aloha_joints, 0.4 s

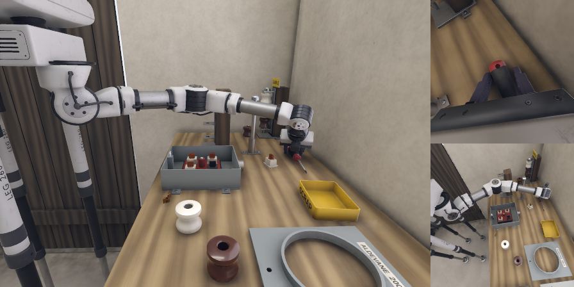R joints -35 89 98 58 127 87 -97, 946 205 16, 21 61 -76, 94 -34 0, 47. Torso joints 608. Base. Camera 610 -596 330, 2 94 -33, 100 -2 1
[-0.606, 1.557, 1.709, 1.011, 2.213, 1.518, -1.694, 0.43, 0.608, 0.000, 0.000, 0.000]

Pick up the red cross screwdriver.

[-0.534, 1.549, 1.699, 0.877, 2.193, 1.572, -1.739, 0.43, 0.608, 0.000, 0.000, 0.000]
